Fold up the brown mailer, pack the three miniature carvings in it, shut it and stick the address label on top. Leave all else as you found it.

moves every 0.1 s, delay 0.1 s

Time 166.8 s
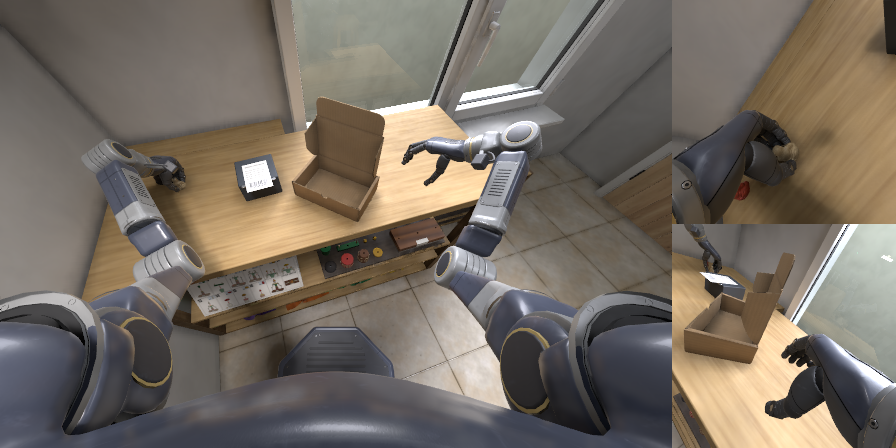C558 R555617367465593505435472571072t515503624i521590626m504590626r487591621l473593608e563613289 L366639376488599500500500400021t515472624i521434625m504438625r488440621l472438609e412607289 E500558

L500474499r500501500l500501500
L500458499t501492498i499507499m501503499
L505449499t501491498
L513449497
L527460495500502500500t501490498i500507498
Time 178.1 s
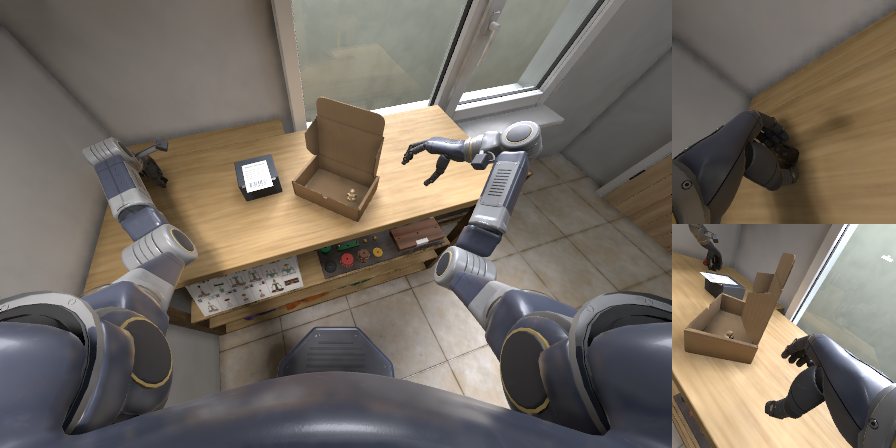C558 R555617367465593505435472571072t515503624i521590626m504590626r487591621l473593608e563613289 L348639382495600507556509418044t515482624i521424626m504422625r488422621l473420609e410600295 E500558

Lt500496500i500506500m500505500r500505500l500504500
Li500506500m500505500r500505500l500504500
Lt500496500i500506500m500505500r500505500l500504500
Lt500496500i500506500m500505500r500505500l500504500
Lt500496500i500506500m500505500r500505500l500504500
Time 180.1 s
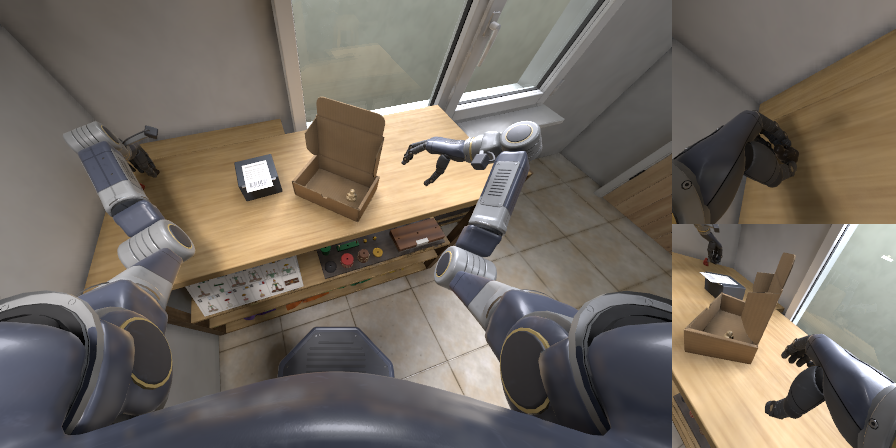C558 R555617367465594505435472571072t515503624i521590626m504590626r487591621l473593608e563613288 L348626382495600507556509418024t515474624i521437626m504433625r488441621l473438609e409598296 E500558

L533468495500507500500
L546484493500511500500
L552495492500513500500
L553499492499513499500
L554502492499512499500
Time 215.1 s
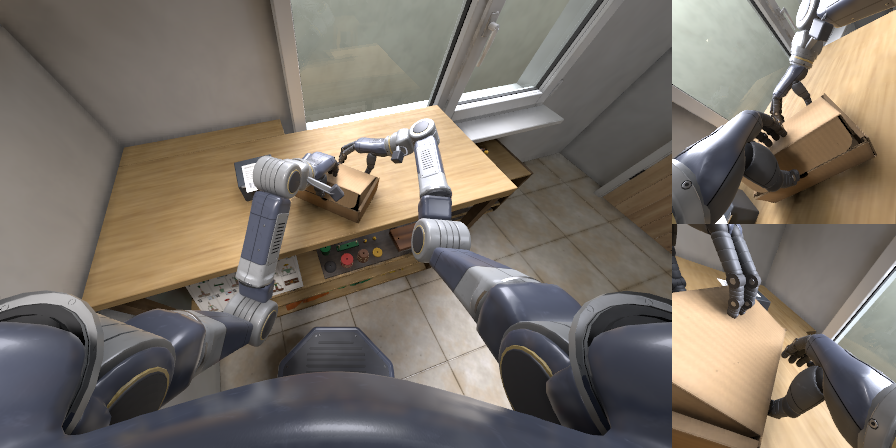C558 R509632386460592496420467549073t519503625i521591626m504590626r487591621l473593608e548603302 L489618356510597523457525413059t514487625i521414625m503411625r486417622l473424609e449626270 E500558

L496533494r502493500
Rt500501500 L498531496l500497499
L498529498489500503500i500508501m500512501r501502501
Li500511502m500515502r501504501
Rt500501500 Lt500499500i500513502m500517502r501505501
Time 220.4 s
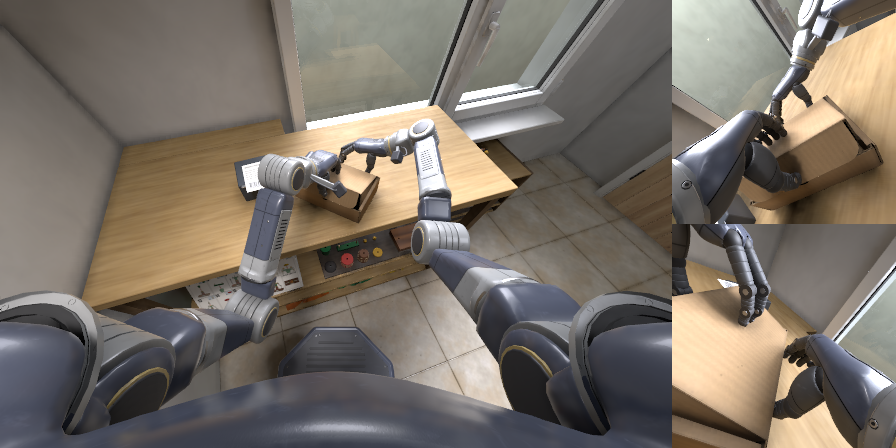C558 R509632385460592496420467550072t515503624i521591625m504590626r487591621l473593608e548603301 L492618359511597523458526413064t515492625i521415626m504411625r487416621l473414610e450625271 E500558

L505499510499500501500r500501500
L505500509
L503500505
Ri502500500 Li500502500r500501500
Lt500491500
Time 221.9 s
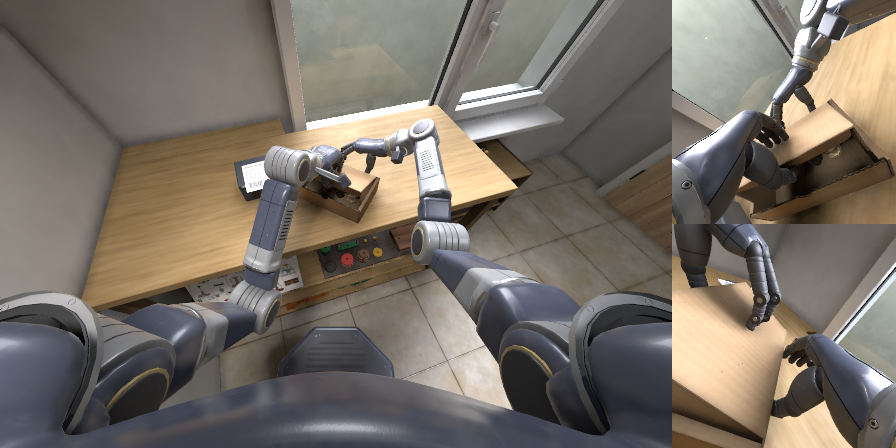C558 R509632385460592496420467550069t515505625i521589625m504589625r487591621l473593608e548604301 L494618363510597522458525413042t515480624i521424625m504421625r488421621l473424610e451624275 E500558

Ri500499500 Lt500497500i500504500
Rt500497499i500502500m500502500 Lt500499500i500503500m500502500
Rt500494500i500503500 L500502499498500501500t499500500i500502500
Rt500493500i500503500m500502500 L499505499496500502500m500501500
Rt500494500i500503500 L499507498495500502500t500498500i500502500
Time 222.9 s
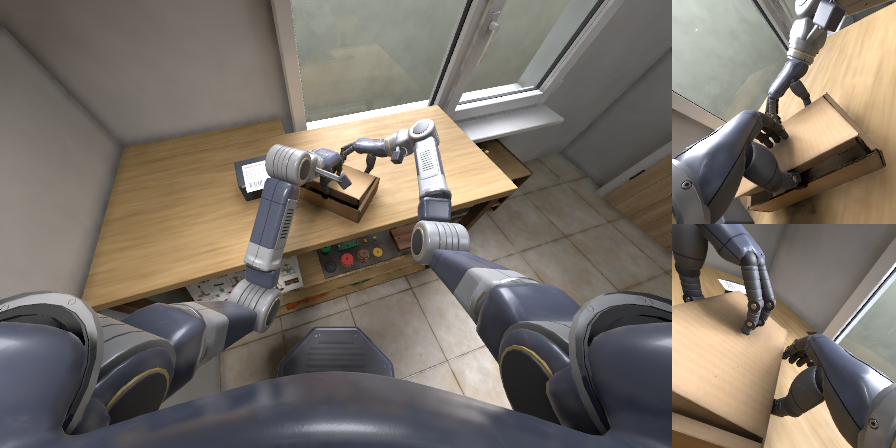C558 R509632385460592496420467550068t515506625i521589626m504590625r487591621l473593608e548604301 L493621361508598516457518411056t514489625i521420626m504417625r488422621l473426610e452623275 E500558

Rt500497500i500502500m500501500 L495506490t501500500r500495500l500495500
L495505490t501503500i500494500m500496500r500493500l500488500
L497503493i500494499m500495500l500489500
L499501497500500500500t500503500i500495499m500495500l500492499
Li500498499
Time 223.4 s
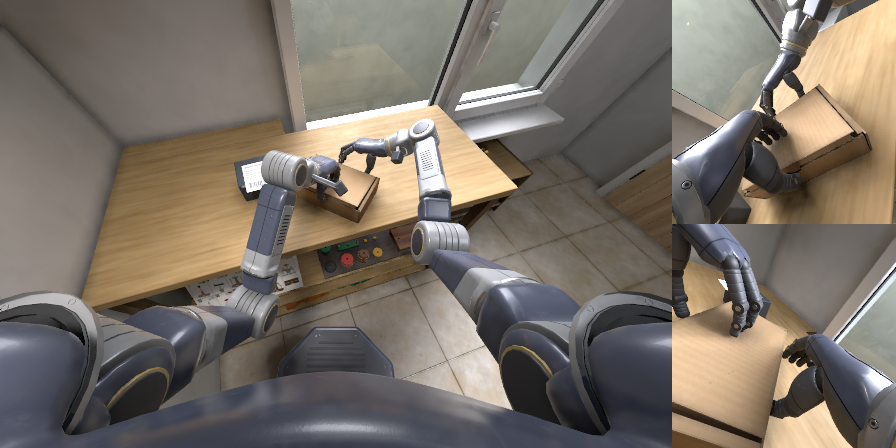C558 R509632385460592496420467549073t515503625i521591626m504591625r487591621l473593608e548604301 L490623357506599513456515411066t515493624i521413626m504411625r488413621l472413610e451625273 E500558

Li500501500
L500499500t500497500i500504501m500504501r500502500l500501500
R499499499 L501498502
L502499503499500500500t500499500i499500500m500503500r500500501l499497499
L500501498t500501500i500499500r500499500l499496499
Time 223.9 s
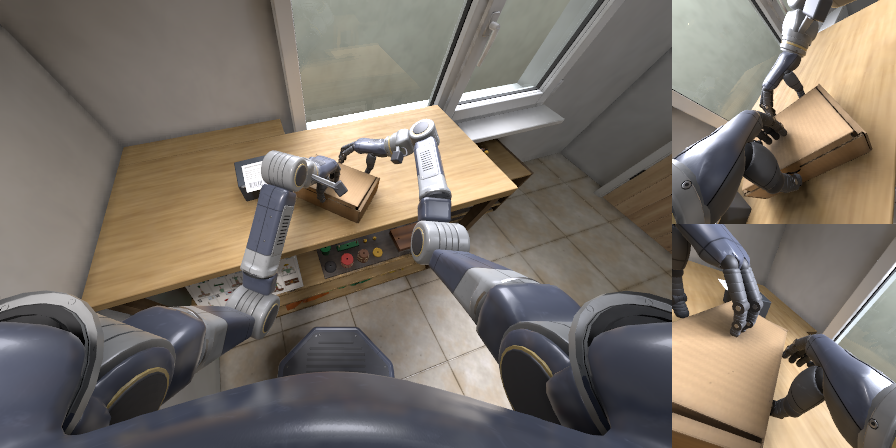C558 R509632385460592496420467550073t515503625i521591626m504591625r487591621l473593608e548604301 L491623357506599513456515411064t515492624i521414626m504412626r488414621l474415610e451625273 E500558

L497503493501500500500t500503500i500497500m500499500r500498500l499494498
L496505490502500499500m501499500r500498500
L496507491502500499500i500499500
L497507493m501502500
L498506495m500503500
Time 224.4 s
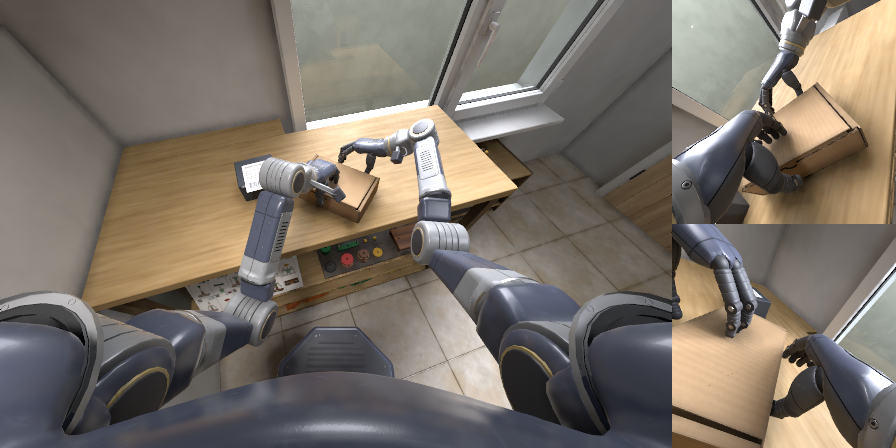C558 R509632385460592496420467549073t515503625i521591626m504591625r487591621l473593608e548604301 L490625355507599515457517412069t515494624i521412626m504409625r487411622l473413610e449626269 E500558

Lm500504500
L499502499500500500500m500505500
L499501499
R499499499
Lm499505501
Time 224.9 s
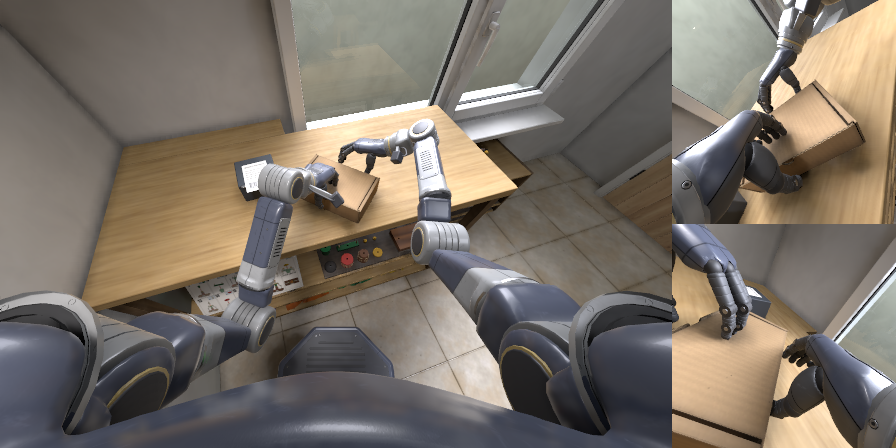C558 R509632385460592496420467550073t515503625i521591626m504591625r487591621l473593608e548604301 L489626354508598516457518412069t515495624i521412626m505410625r487411622l473413610e449627267 E500558

hold
hold
R515483496500503500500 L494483497500499500500t500499500m500505500r500501500l499498499
R529467490500505499500t500502499i500497499m500496500r500496500l500493501 L488467494502498500500t500495500i500504500m500506500r500505500l499501499
R531466477501506493500t500508499m500495500r500495500 L483469491507494499500m500505500l499501499
R525473465501507487500t500510500i500493500m500491500r500491500l500490501 L478484488511489498500t500495500i500504500m500504500r500505500l499499499
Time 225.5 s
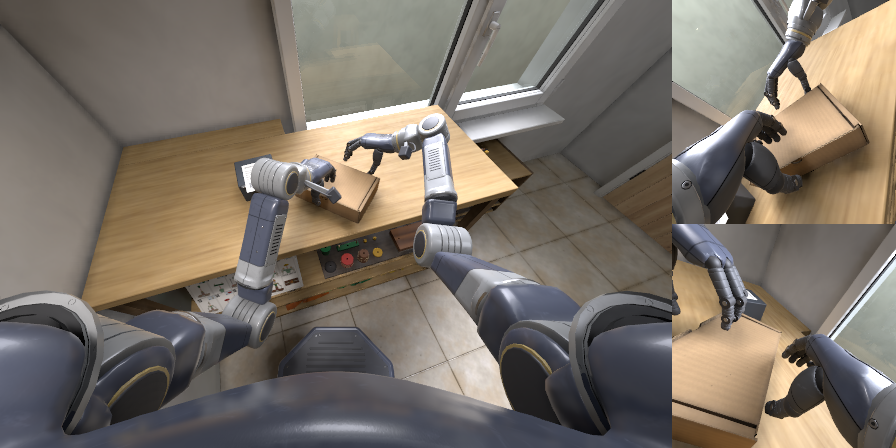C558 R515625383461592498422467553072t515503625i521590626m504590625r487590621l473591608e550605299 L487619353508598518458519411064t515494624i521412626m504417626r488413622l473415610e449626269 E500558

R521477457501507485500t500512500i500487500m500488500r500488500 L472492487513487498500t500496500i500504500r500505500l499497498
R520479455501507484500t501504500i500495500m500499500r500494500l500497500 L469494486513488498500t500496500i500504500m500503500r500505500l499501498
R521481455500506484500t501514498i500491499m500497499r500496500l500497500 L468495486513488498500t500496500i500505500r500505500l499497499
R520482458500506485500t500504500i500495500m500494500r500495500l500493500 L468495486513487498500t500496500i500505500m500504500r500504500l499493498
R512489474500504491500t500510500i500489500m500488500r500489500l500489500 L469495485513487498500t500496500i500505500r500503500
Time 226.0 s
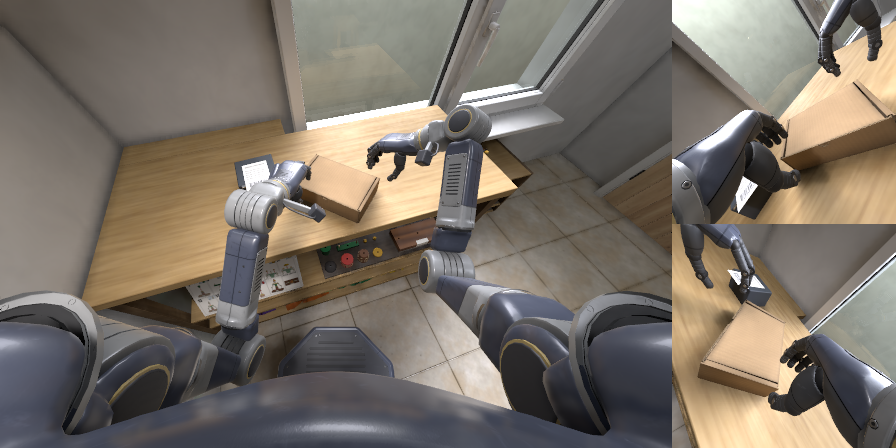C558 R529613362487599505423487563049t515517624i521579625m504581625r487578622l473581609e554615289 L472613347505591541479541411051t515487624i521419626m504422626r488421622l473418610e444631251 E500558

R504496490499501497500t500501501i501494501m500489501r500495500l500495500 L469495485514488498500i500502500r500503500l500498500
R500500498t500502500m500495500r500495500l500496500 L470496486514488498500t501485498i500508499m500505499l500501500
Rt500502500i500497500m500497500r500498500l500498500 L470498488513488498500t500496500i500505500m500504500r500504500l500508500
Rt501511498i500494499m500497499 L471501492513488499500t500498500i500502500m500502500l500512500
Rt500501500i500498500m500499500 L474507498513490499500t500494499i500505499m500504499r500504500l500514499
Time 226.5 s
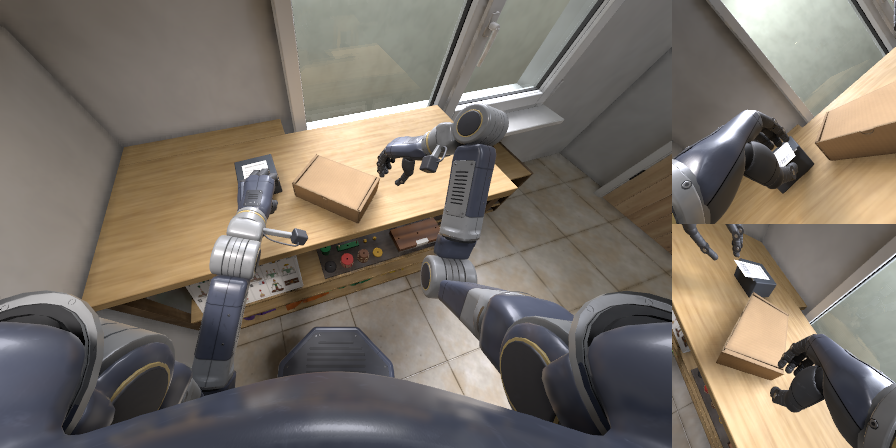C558 R533610356495600504425493565030t515524624i521569626m504569625r487569622l473571609e554616287 L454610341496578563501563422033t516475624i521428625m504428625r488425622l473414610e438628224 E500558

Rt500506499i500496499m500498499 L480521511512494500500t499499500i500502500m500502500l500498499
Rt499497501i500502500m500501500 L484531522510498501500t500494499i500504499m500503499l500502500
L491523516t500503501i500498501m500499501l500503500
Li500499500m500499500
L500499499t500503501m500500501
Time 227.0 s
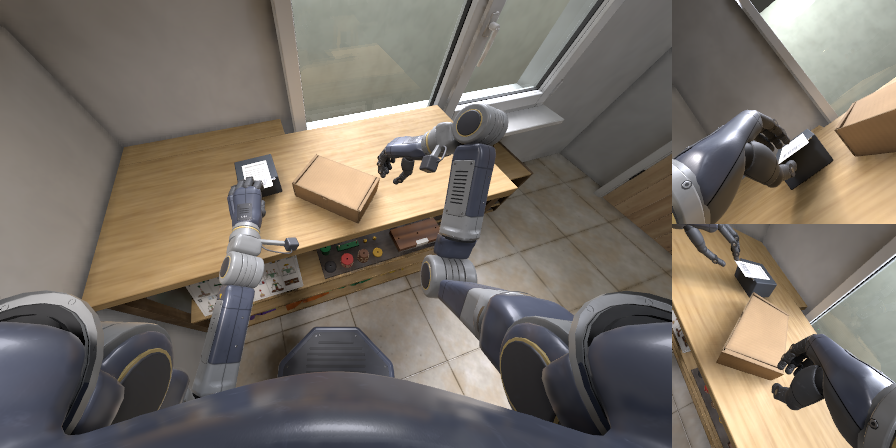C558 R532610356495600504425493565024t515528624i521567625m504567625r487568622l473570609e554616287 L444620347490565576508576436028t515473624i521431625m504430625r488429622l473424609e441626216 E500558

Rt500499500
hold
hold
hold
L501499499
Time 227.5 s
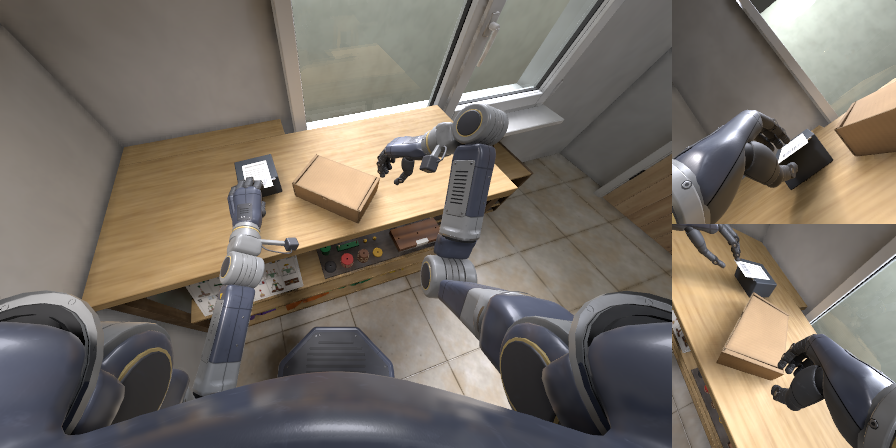C558 R532610356495600504425493565026t515526624i521567625m504568625r487568622l473570609e554616287 L444620348490565576508576436031t515476625i521430625m504430626r488429622l473427609e441626217 E500558

L501499499
hold
hold
L497506511t500499499i500499500m500501499r500501500l500501500
L494512522501499500500t500498500i500503501m500502500r500503500l500503500
L493509521t500496499i500501500m500502499
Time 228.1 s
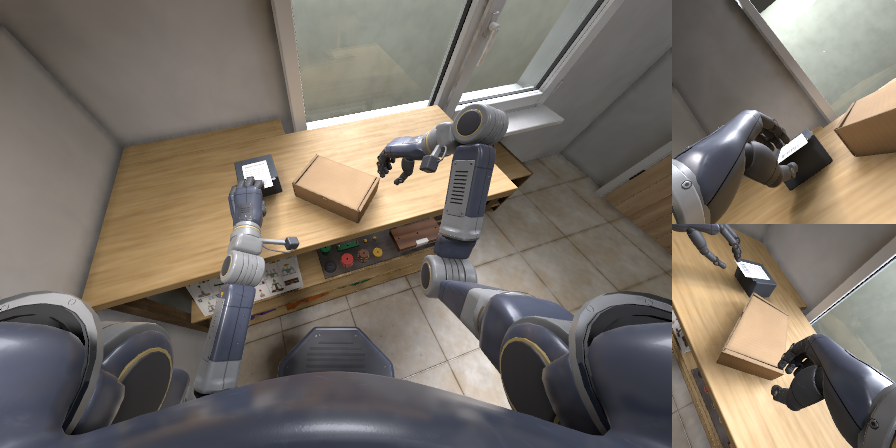C558 R532610356495600504425493565026t515526624i521567625m504568625r487568622l473570609e554616287 L443621350490565576508576436031t515476624i521430625m504431626r488429622l473427609e441626219 E500558

L494503515t500498500i500502500m500503500r500503500l500503500
L496499511t500498500i500502500m500501500r500502500l500502500
L495498510t500497500i500503500m500501500
L497499506t499500500i500501500
Lt500497499i500502499m500502499
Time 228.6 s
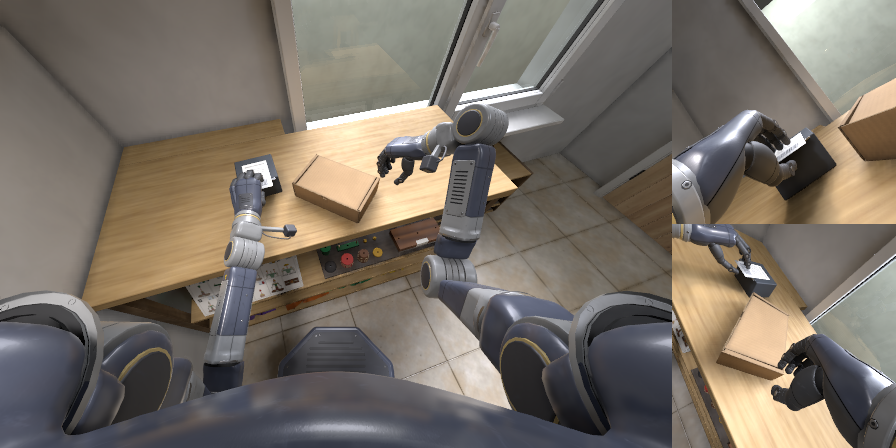C558 R532610356495600504425493565026t515526624i521567625m504568625r487568622l473570609e554616287 L440623359489564576509577437024t515472624i521433626m504433625r488433622l473431609e442629227 E500558

Lt500501500i500501500m500501500
Lt500498500i500504500m500504500r500505500l500504500
Lt500498501m500504501l500505500
Li500505500m500505500r500506500l500505500
Lt500497500i500505500m500505500r500506500l500505500
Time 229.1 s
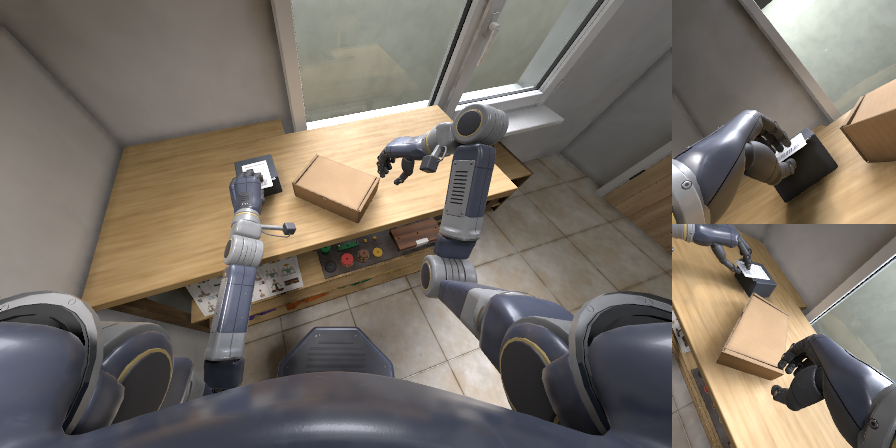C558 R532610356495600504425493565026t515526624i521567625m504568625r487568622l473570609e554616287 L440623359489564576509577437018t515470624i521437625m504438625r488438622l473435609e442629228 E500558

Lt500495500i500505500m500505500r500506500l500505500
Li500505500m500505500r500506500l500505500
Lt500496500i500505500m500505500r500506500l500506500
Lt500495500i500505500m500505500r500505500l500506500
Li500505500m500501500l500505500
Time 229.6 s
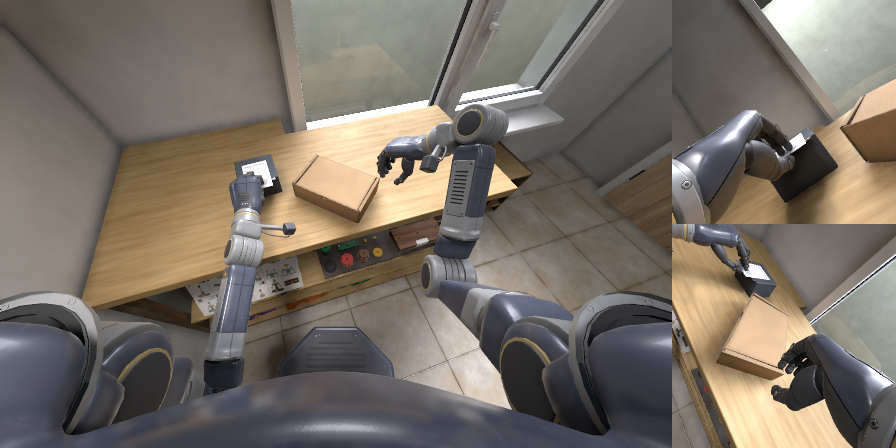C558 R532610356495600504425493565026t515526624i521567625m504568625r487568622l473570609e554616287 L440623359489564576509577437006t515465625i521445626m504445626r488447622l473443610e442629228 E500558

Lt500498499i500501499m500502499r500504500l500505500
Lt500496498i500502498
Li500502499m500502499r500502499
Lt500493498i500503499m500503499r500502499l500502500
Li500502500
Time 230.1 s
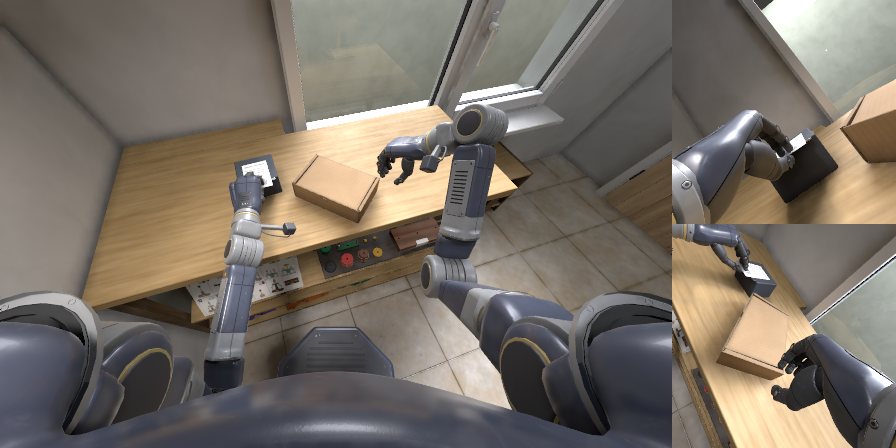C558 R532610356495600504425493565026t515526624i521567625m504568625r487568622l473570609e554616287 L440623359489564576509577437003t515464624i521447625m504446626r487449622l473449610e442629228 E500558

hold
L500499499
L500490496t501495499r501503499
L502479493
L505474487i499504499
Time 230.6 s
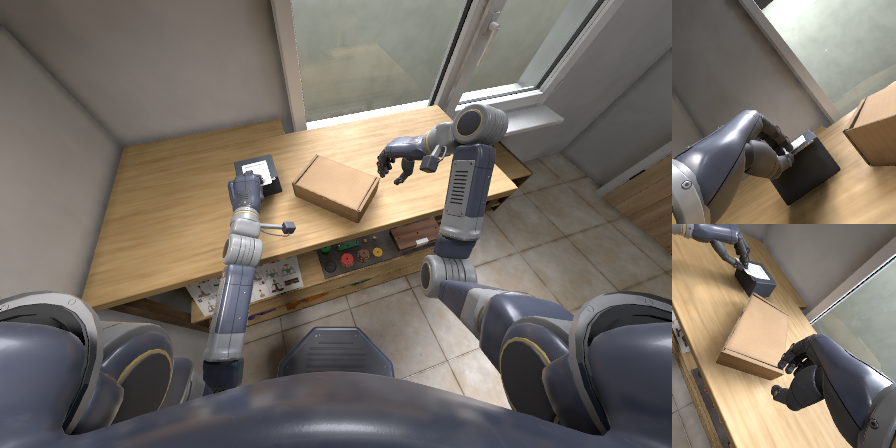C558 R533610355495600504425493565026t515526624i521567625m504568625r487568622l473570609e554616287 L440620358489564576509577437000t515461624i521446626m504447625r487451622l473450610e442629228 E500558

L506473483
L505475484
L505475486i500502499
L505475488
L504473490
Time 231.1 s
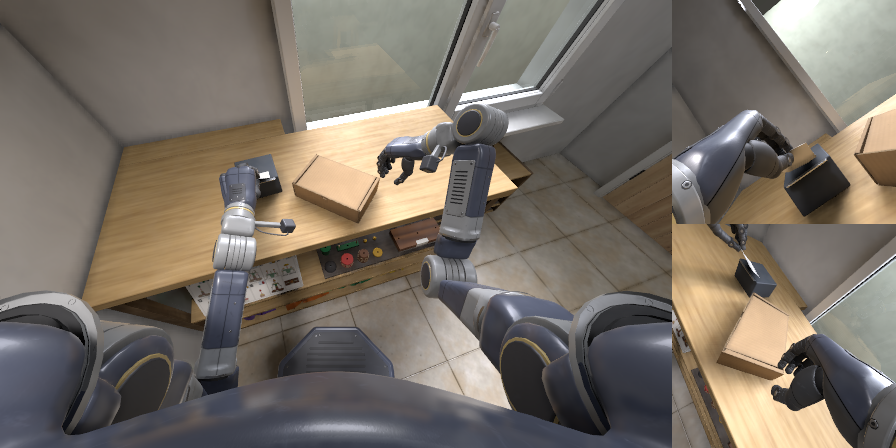C558 R532610356495600504425493565026t515526624i521567625m504568625r487568622l473570609e554616287 L443606351489564576509577437000t515461624i521448625m504448625r488452621l473450610e440629226 E500558

L503472491t500498500
L503474492
L501484495
hold
L500499499
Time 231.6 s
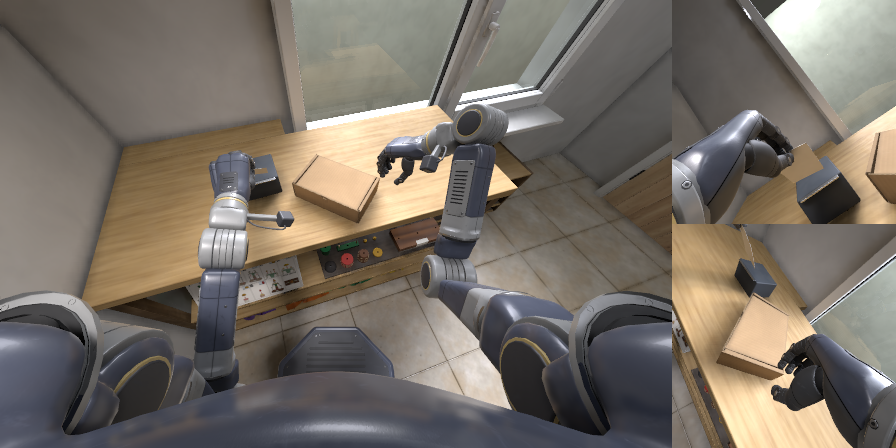C558 R532610356495600504425493565026t515526624i521567625m504568625r487568622l473570609e554616287 L444595348489564576509577437000t515461624i521448625m504448625r488452621l473450610e440630231 E500558

hold
L502500500500501500500
L514500503500508500500
L527500506500515500500
L533499508500518500500
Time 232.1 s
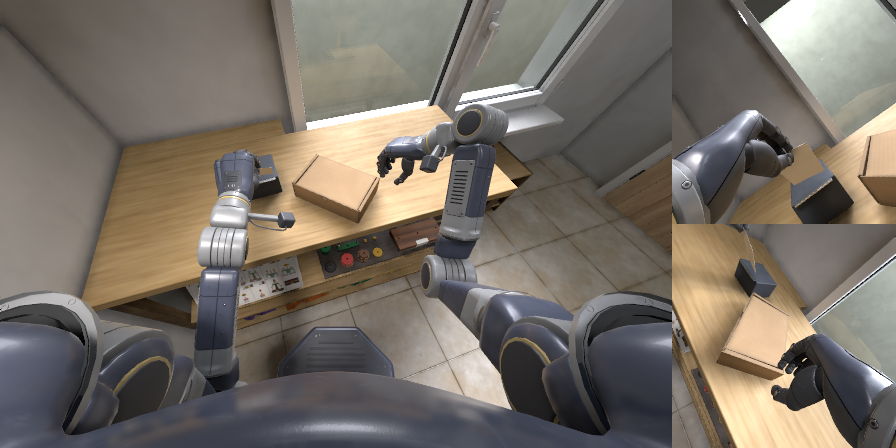C558 R532610356495600504425493565026t515526624i521567625m504568625r487568622l473570609e554616287 L449595349495564577504577436000t515461624i521448625m504448625r488452621l473450610e440630231 E500558

L535500509500519500500
L534500509500519500500
L533500508500518499500m500502499l500501500
L534499508500519499500
L535500508500519500500
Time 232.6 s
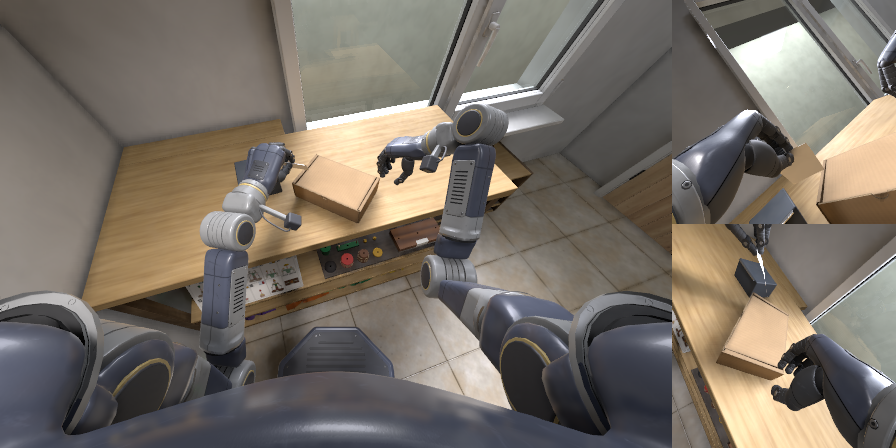C558 R532610356495600504425493565026t515526624i521567625m504568625r487568622l473570609e554616287 L469595354522565573481576438000t515461624i521448625m504448625r488452621l472451610e442631240 E500558

L534500509500519500500
L533500509500519500500
L530501508501518499500
L525503506502516498500
L517505503507510495500
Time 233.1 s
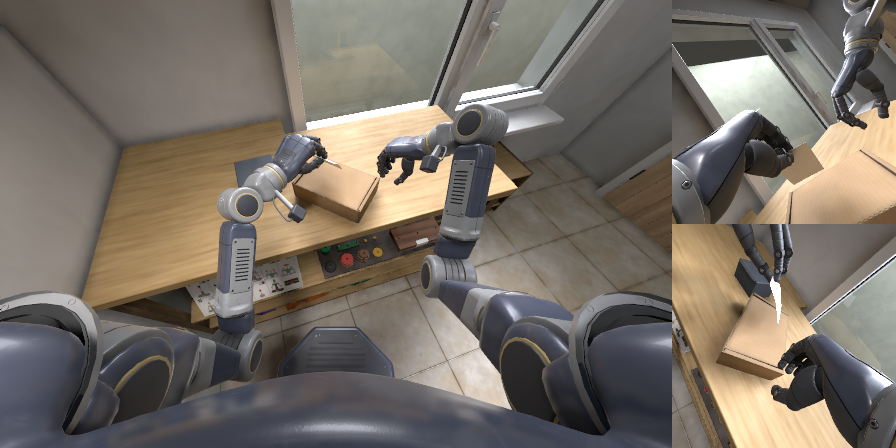C558 R532610355495600504425493565026t515526624i521567625m504568625r487568622l473570609e554616287 L488596358546564562462577449000t515461624i521448625m504448625r488452621l473451610e444630253 E500558

L510509500512504490500
L504514498513501488500
L499518499512500489500
L498528500508499494500
L498537500
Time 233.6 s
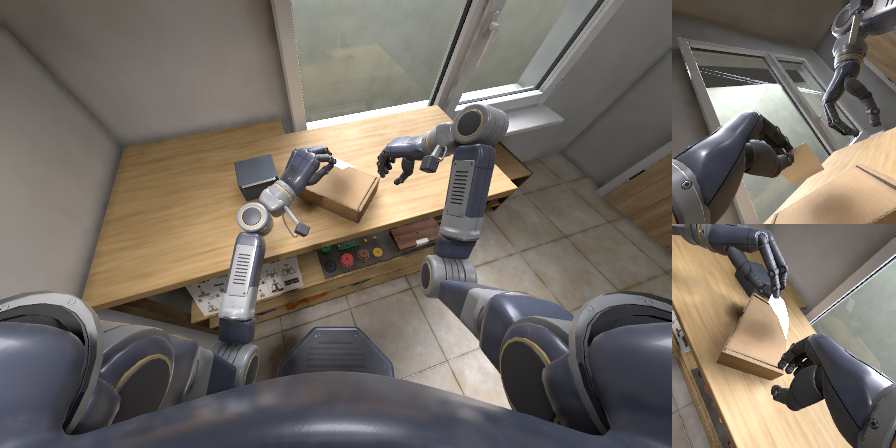C558 R532610355495600504425493565026t515526624i521567625m504568625r487568622l473570609e554616287 L492603359559542569473591468000t515461624i521448625m504448625r488452621l473451610e443631247 E500558

L498541495501500499500
L496539491
L497525493
L499508497
L500500499
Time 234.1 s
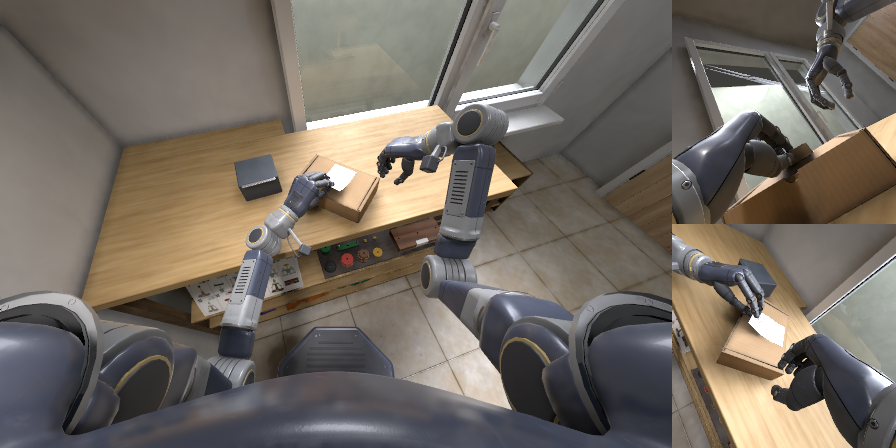C558 R532610356495600504425493565026t515526624i521567625m504568625r487568622l473570609e554616287 L491621357559540570474592469000t515461624i521448625m504448625r488452621l473451610e442631240 E500558

hold
R498500500
R485503509499500499500
R470506519498499497500
R462508524497499496500
